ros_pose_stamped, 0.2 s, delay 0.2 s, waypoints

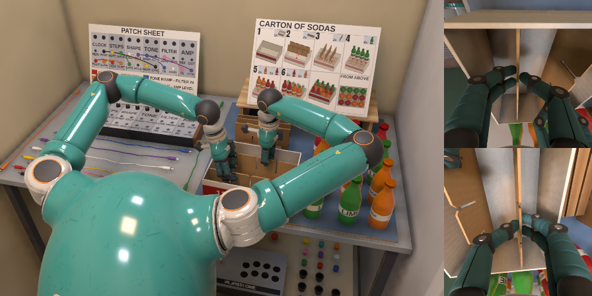R 470 -235 110, 6 0 -100, 100 -4 6, 0, tips 0 -4 145, 12 10 146, -12 10 146. L 394 -142 104, 5 -28 -96, 99 -8 7, 3, tips 0 11 144, 12 -10 146, -12 -9 146. Base. Camera -503 -353 955, 75 20 -63, 25 -97 -2
right_pose: {position: {x: 0.4703, y: -0.2353, z: 0.1095}, orientation: {x: 0.722, y: 0.691, z: 0.024, w: 0.021}}
right_gripper: {position: 0.0000}
right_thumb: {thumb_x: 0.0000, thumb_y: -0.0043, thumb_z: 0.1448}
right_index: {index_x: 0.0115, index_y: 0.0101, index_z: 0.1461}
right_middle: {middle_x: -0.0115, middle_y: 0.0098, middle_z: 0.1461}
left_pose: {position: {x: 0.3936, y: -0.1418, z: 0.1042}, orientation: {x: 0.730, y: 0.668, z: -0.079, w: 0.122}}
left_gripper: {position: 0.0032}
left_thumb: {thumb_x: 0.0000, thumb_y: 0.0107, thumb_z: 0.1441}
left_index: {index_x: 0.0115, index_y: -0.0099, index_z: 0.1457}
left_middle: {middle_x: -0.0115, middle_y: -0.0093, middle_z: 0.1463}
base: {forward: 0.0000, left: 0.0000, turn_left: 0.000}

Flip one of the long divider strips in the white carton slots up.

right_pose: {position: {x: 0.4698, y: -0.2354, z: 0.1099}, orientation: {x: 0.721, y: 0.692, z: 0.021, w: 0.019}}
right_gripper: {position: 0.0003}
right_thumb: {thumb_x: 0.0000, thumb_y: 0.0152, thumb_z: 0.1334}
right_index: {index_x: 0.0115, index_y: -0.0048, index_z: 0.1391}
right_middle: {middle_x: -0.0115, middle_y: -0.0058, middle_z: 0.1393}
left_pose: {position: {x: 0.3986, y: -0.1325, z: 0.1036}, orientation: {x: 0.727, y: 0.676, z: -0.038, w: 0.119}}
left_gripper: {position: 0.0489}
left_thumb: {thumb_x: 0.0000, thumb_y: 0.0330, thumb_z: 0.1452}
left_index: {index_x: 0.0115, index_y: -0.0325, index_z: 0.1463}
left_middle: {middle_x: -0.0115, middle_y: -0.0330, middle_z: 0.1463}
base: {forward: -0.0008, left: -0.0002, turn_left: 0.000}
